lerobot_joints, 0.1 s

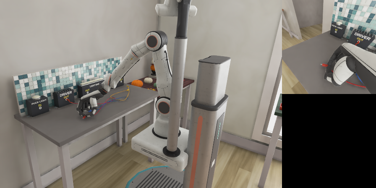R joints -6 9 128 66 34 -77, 540 213 14, -15 41 -90, 94 34 0, 0, tips 24 54 154, 26 77 157, 9 63 91, -14 59 81, -31 59 73. Torso joints 327. Base. Camera -439 947 615, 55 -76 -35, -80 -60 2
{"j1.pos": -6.4, "j2.pos": 8.8, "j3.pos": 128.1, "j4.pos": 66.5, "j5.pos": 34.3, "j6.pos": -77.5, "grip.pos": 0, "thumb_x.pos": 24.4, "thumb_y.pos": 53.5, "thumb_z.pos": 154.5, "index_x.pos": 26.2, "index_y.pos": 76.9, "index_z.pos": 156.8, "middle_x.pos": 9.2, "middle_y.pos": 63.0, "middle_z.pos": 90.7, "ring_x.pos": -14.2, "ring_y.pos": 58.7, "ring_z.pos": 81.0, "little_x.pos": -31.0, "little_y.pos": 59.3, "little_z.pos": 72.9, "t1.pos": 327.1, "forward.pos": 0.0, "left.pos": 0.0, "turn_left.pos": 0.0}

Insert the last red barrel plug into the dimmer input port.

{"j1.pos": -4.3, "j2.pos": 5.8, "j3.pos": 128.0, "j4.pos": 59.0, "j5.pos": 33.1, "j6.pos": -66.6, "grip.pos": 0, "thumb_x.pos": 24.6, "thumb_y.pos": 56.6, "thumb_z.pos": 153.3, "index_x.pos": 26.4, "index_y.pos": 73.1, "index_z.pos": 154.8, "middle_x.pos": 9.2, "middle_y.pos": 63.7, "middle_z.pos": 91.3, "ring_x.pos": -14.2, "ring_y.pos": 59.7, "ring_z.pos": 82.0, "little_x.pos": -30.0, "little_y.pos": 58.3, "little_z.pos": 74.9, "t1.pos": 327.1, "forward.pos": 0.2, "left.pos": 0.0, "turn_left.pos": 0.0}
